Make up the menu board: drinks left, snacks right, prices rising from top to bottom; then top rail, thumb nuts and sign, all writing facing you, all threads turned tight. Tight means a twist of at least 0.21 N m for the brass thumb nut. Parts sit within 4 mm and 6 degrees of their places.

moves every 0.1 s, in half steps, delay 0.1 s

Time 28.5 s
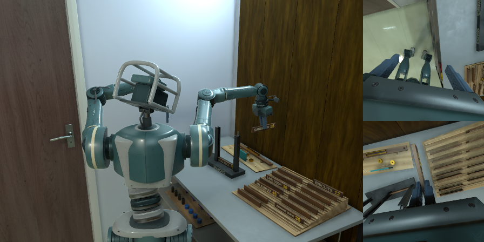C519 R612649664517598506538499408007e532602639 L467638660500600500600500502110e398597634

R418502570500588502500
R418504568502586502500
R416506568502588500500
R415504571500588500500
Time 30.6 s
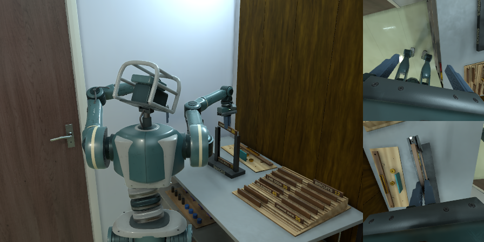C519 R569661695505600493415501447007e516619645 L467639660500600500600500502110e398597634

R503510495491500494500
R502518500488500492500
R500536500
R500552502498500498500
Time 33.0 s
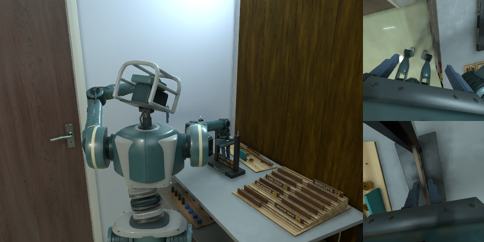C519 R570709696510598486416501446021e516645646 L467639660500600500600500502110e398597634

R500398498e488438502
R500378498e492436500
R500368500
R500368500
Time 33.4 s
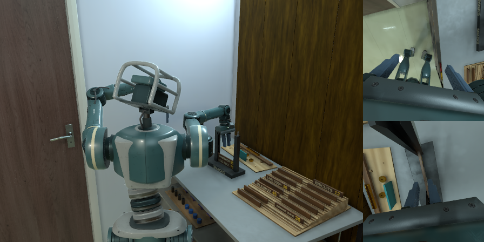C519 R570686695510598486416501446021e514634646 L467639660500600500600500502110e398597634

R500368500
R512382481
R535410452
R554444424
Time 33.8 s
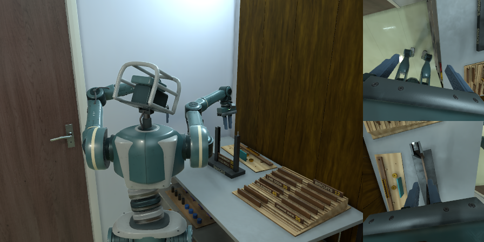C519 R572659692510598486416501446021e517620645 L467639660500600500600500502110e398597634

R568478402
R574496395500502500500
R575500390
R577504390
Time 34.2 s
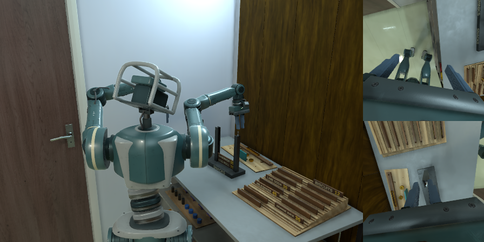C519 R586654671509599486415501447021e515615644 L467639660500600500600500502110e398597634

R577514390
R570538402498500498497
R564568413498502498497e538518508
R555590429498502500497e538528508
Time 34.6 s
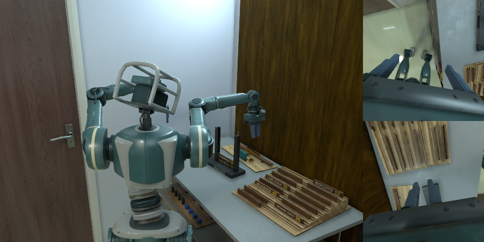C519 R602660647509598485415500447018e522615644 L467638660500600500600500502110e398597634

R549604439
R544612444
R542612446
R541612451
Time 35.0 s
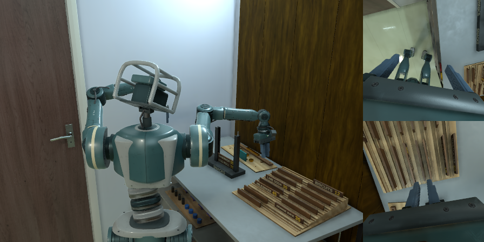C519 R613683634509598485415499448018e531623646 L467639660500600500600500502110e398597634

R534610456
R523594471
R511570485
R503542495
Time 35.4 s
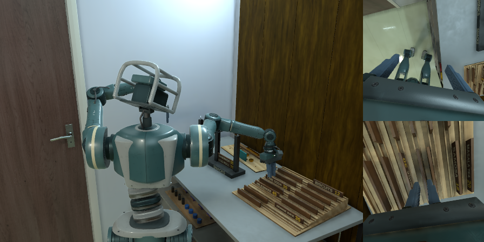C519 R619706626509598484415499448018e540635645 L467639660500600500600500502110e398597634

R500516500
hold
R500500500500502500500
hold
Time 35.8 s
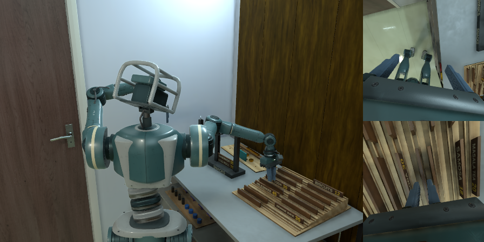C519 R619709625509598485415500448018e541638645 L467639660500600500600500502110e398597634

hold
R500518500
R500536500
R500542502
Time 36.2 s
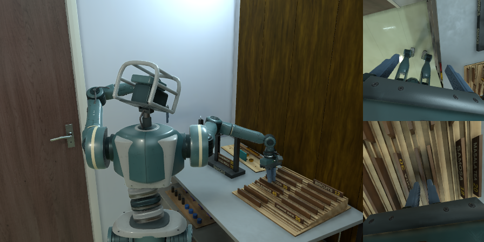C519 R619712625509598484414499448018e542639645 L467639660500600500600500502110e398597634

R500534502500500498482
R500520500
hold
hold
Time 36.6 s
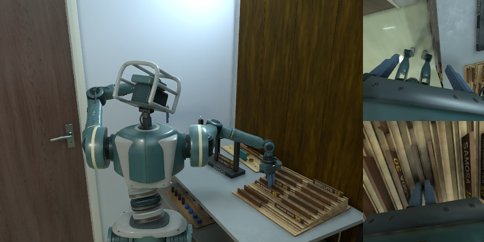C519 R619718626510598484414500448007e542643644 L467638660500600500600500502110e398597634

R500498500
R500476500
R500448500500498500500
R498420502502494500500
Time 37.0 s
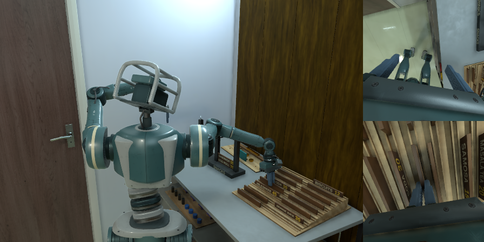C519 R619714626510598484414500448007e542642644 L467639660500600500600500502110e398597634

R493400507500484500500
R484394524500454502500
R474394540500424502500e449424502
R469394547500410500500
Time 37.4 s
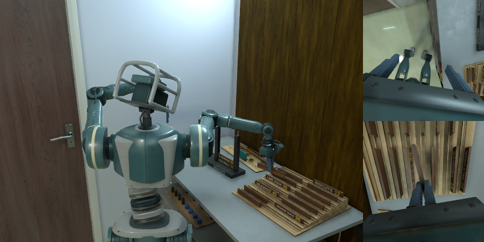C519 R617693629513598488430500428007e537630646 L467639660500600500600500502110e398597634

R467396548498408500500
R467400548498408500500
R467400548500406500500
R465400548500408500500
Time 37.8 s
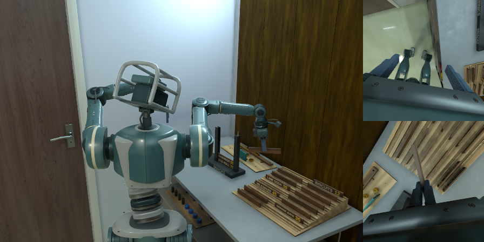C519 R609670640518598498493499400007e525614644 L467639660500600500600500502110e398597634

R463404550500408500500
R455422558500408500500e472438471
R446446566500408500500e472450473
R437474578500408500500
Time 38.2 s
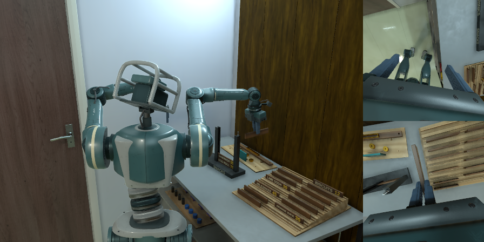C519 R600651652515598510559499420007e518600638 L467638660500600500600500502110e398597634

R428494588500406502500
R425502591500408502500
R424504589500410500500
R423504591500408500500
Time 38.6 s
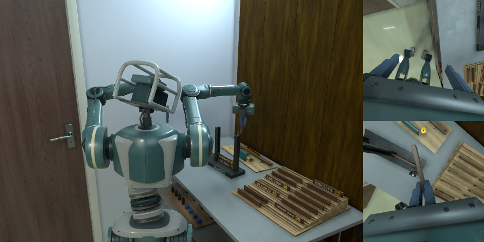C519 R584649671505599516598499479007e512595635 L467639660500600500600500502110e398597634

R424506587500410500500
R431516580500418502500
R442528567502430502500
R467542537502458502500
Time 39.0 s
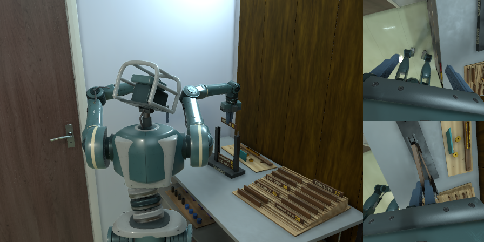C519 R568651690494599515590499543007e511597636 L467639660500600500600500502110e398597634

R489548515
R498532502500498500500
hold
hold
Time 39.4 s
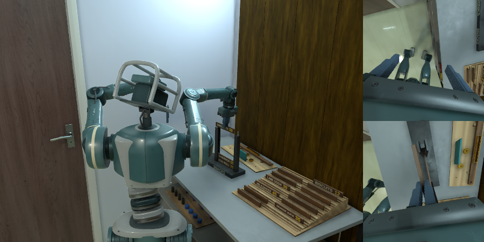C519 R566659694492599515584499554007e512601638 L467639660500600500600500502110e398597634

hold
R517500505493502495500
R531504510486502491500
R522514508488502492500
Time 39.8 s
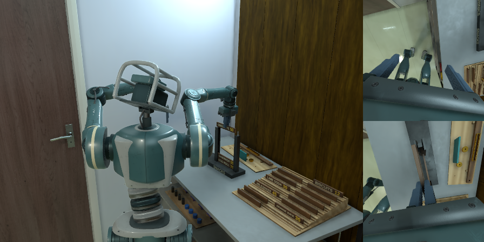C519 R568659694494599511584499554007e513602639 L467638660500600500600500502110e398597634

R507520505
R497514505502500502500
R497508505505500503500
R499512504509500506500
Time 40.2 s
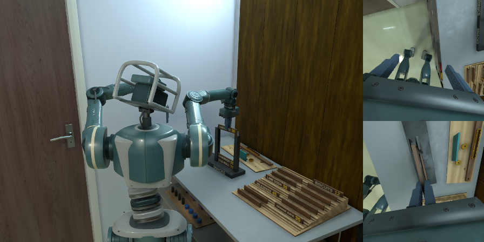C519 R569662696495599509584499554007e516605640 L467639660500600500600500502110e398597634

R500518502512500508500e503490495
R500538500509502504500
R500558500
R500580500
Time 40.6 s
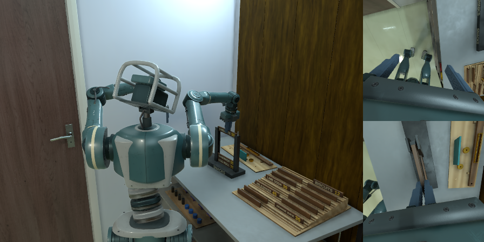C519 R569668695492598516585499553007e516604640 L467638660500600500600500502110e398597634

R502592500
R502596500
R502594500
R502588500
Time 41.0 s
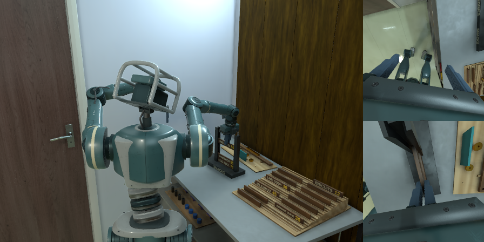C519 R569689696492598515584499554007e516613643 L467639660500600500600500502110e398597634

R500576500500500500500
R500552502
R500530500
R500514500
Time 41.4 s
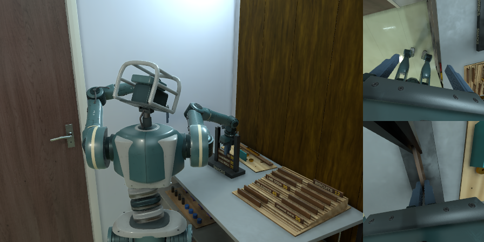C519 R569703696492598515584499554007e517622646 L467639660500600500600500502110e398597634

hold
hold
R500502500500500500500
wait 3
R500502500500500500514
hold
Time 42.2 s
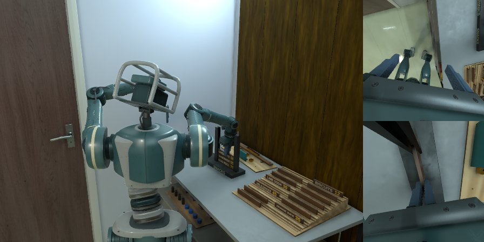C519 R569704696492598515584499554007e518622646 L467639660500600500600500502110e398597634

hold
R500498500
R500496500
R500478500
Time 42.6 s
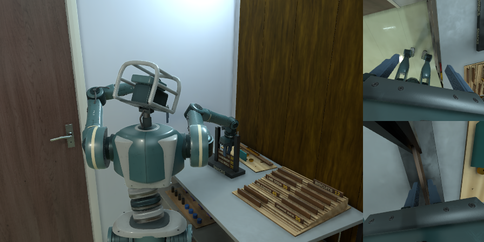C519 R569704696492598515584499554021e518622646 L467639660500600500600500502110e398597634

R500454500
R500420500
R500390500
R498374500
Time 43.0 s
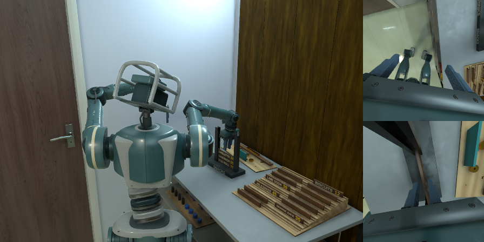C519 R569691696492598516584498554021e516617644 L467639660500600500600500502110e398597634

R500368498
R507372493
R517380482
R546416454498502500500
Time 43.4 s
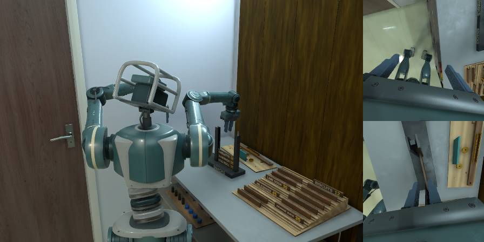C519 R570662694492598515584498554021e515604640 L467639660500600500600500502110e398597634

R576462423
R589492408
R592498403
R594500401
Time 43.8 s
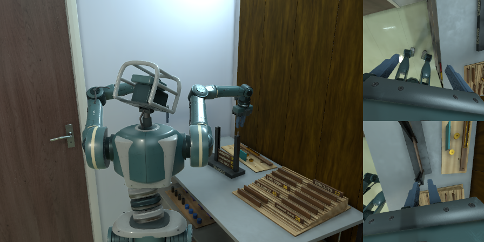C519 R587654677492599515585499553021e522596636 L467639660500600500600500502110e398597634

R592502403e565478480
R591514406
R591526406500502500500
R586540411
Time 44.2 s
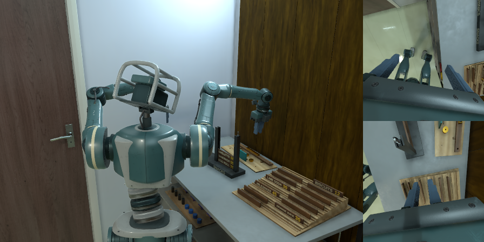C519 R607656655491599515585500553021e536592632 L467639660500600500600500502110e398597634

R582552414
R584558413
R584562413
R581562416
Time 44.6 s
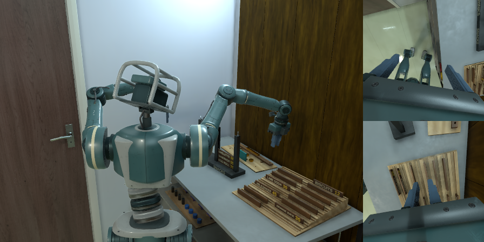C519 R628669633491598515585500553021e559596626 L467639660500600500600500502110e398597634

R581562416
R581560416
R581562416500502498500
R581562416
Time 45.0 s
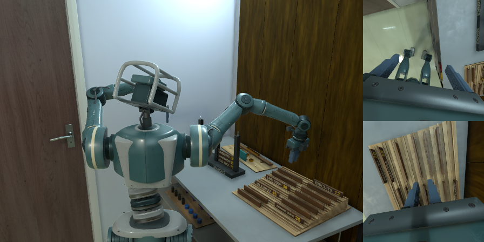C519 R646683614491599514585500552021e579607615 L467639660500600500600500502110e398597634

R581562418
R576566421
R564572434
R542566459
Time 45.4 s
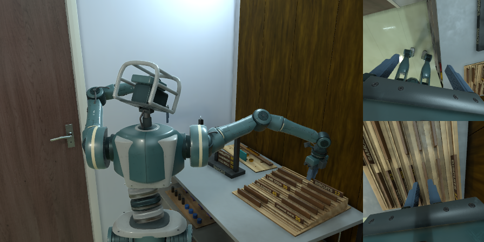C519 R660696599491599514585500552021e592618602 L467638660500600500600500502110e398597634

R519556482
R506532499
R502510502
hold
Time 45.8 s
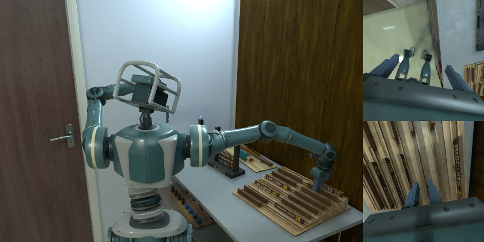C519 R664706594492599514585500552021e597629593 L467639660500600500600500502110e398597634

hold
R500520502
R500538500
R500542498
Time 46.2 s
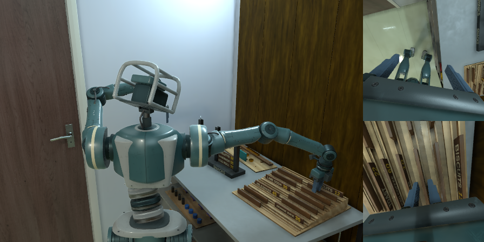C519 R664709595492599514585499552021e597630592 L467639660500600500600500502110e398597634

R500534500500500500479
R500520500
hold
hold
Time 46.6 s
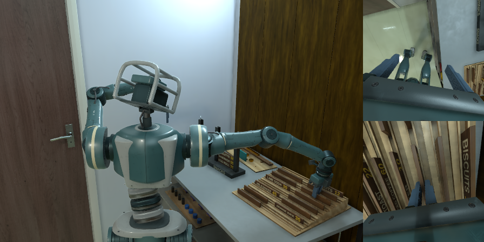C519 R664715594492599514585500552008e598635590 L467639660500600500600500502110e398597634

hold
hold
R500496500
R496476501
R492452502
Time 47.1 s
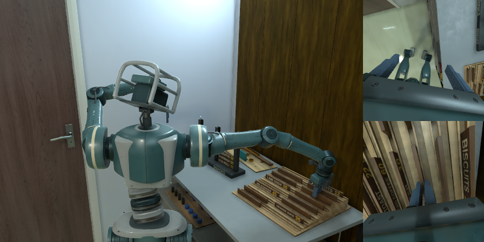C519 R664713594492599514585500552007e598633591 L467639660500600500600500502110e398597634

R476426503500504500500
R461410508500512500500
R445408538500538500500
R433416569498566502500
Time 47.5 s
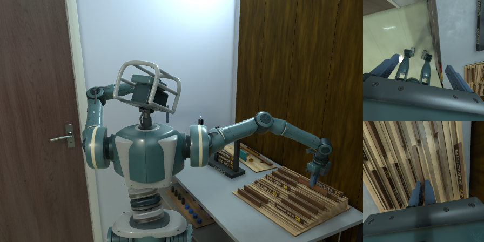C519 R658697596493599516589499545008e593621599 L467639660500600500600500502110e398597634

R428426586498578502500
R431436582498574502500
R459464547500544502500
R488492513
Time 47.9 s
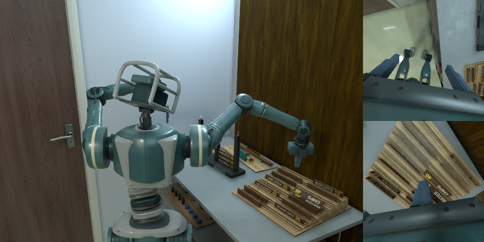C519 R643682613502599517600499493000e574604619 L467639660500600500600500502110e398597634

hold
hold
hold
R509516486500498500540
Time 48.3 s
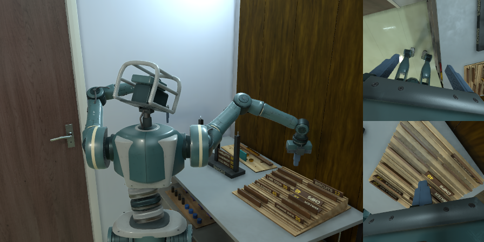C519 R643682613502598517600500491000e573604620 L467639660500600500600500502110e398597634

R521532471498494498540
R525544462494480493540
R524548456490466490532
R520544457489458488500
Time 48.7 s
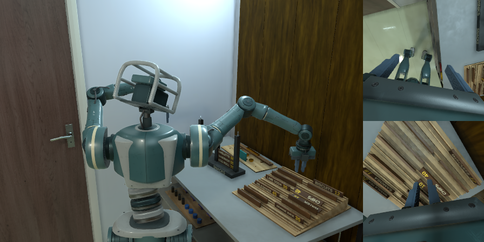C519 R647689607503599515600497502023e577607618 L467639660500600500600500502110e398597634

R517540462489456486500
R513538465490456484500
R514536467492458483500
R511530473495466487500
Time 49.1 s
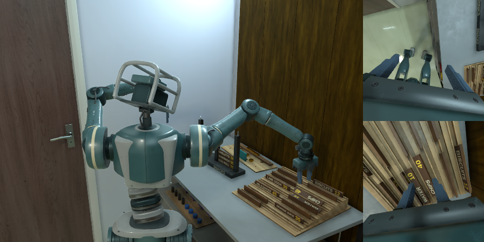C519 R651698598510599509593487536042e581610615 L467639660500600500600500502110e398597634

R508522480496474491500
R504512489497486495500
R502504498
hold
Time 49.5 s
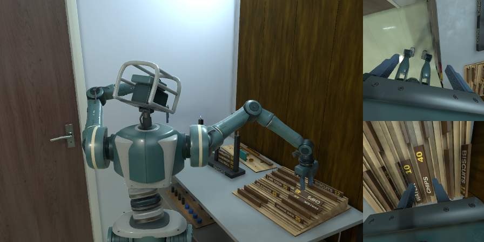C519 R652702595515599508585483551042e583611613 L467639660500600500600500502110e398597634

hold
R484504520500500500494
R468508541
R455510558
R450512565498498502500
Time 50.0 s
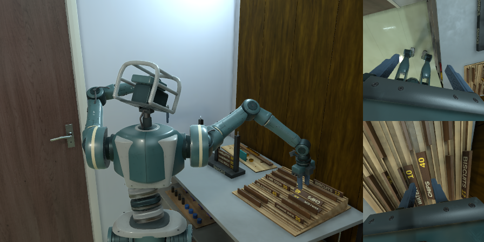C519 R648703601515599508585483550036e578609618 L467639660500600500600500502110e398597634

R452518563
R460526553498500502500
R478534533
R495540515500500502500
